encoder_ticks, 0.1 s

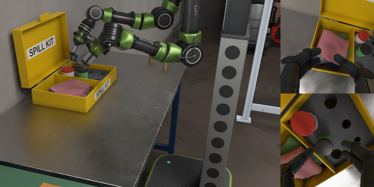R joints -32 26 75 17 -65 154, 585 124 135, 0 0 -100, -57 -82 0, 59, tips 0 -39 145, 12 38 147, -12 38 146. L joints 35 -10 122 58 -96 64, 485 327 201, 64 0 -77, 11 -99 10, 26, tips 0 22 145, 12 -21 147, -12 -21 146. Torso joints 725. Base. Camera -96 1570 713, 23 -87 -43, -96 -27 4
1687,2346,2905,2237,1313,3799,59,0,-39,145,12,38,147,-12,38,146,2444,1939,3434,2711,957,2778,26,0,22,145,12,-21,147,-12,-21,146,725,0,0,2048

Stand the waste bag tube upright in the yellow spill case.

1735,2326,2962,2244,1272,3791,60,0,-39,145,12,38,147,-12,38,146,2443,1939,3435,2711,957,2778,27,0,23,145,12,-21,147,-12,-21,146,725,0,0,2048
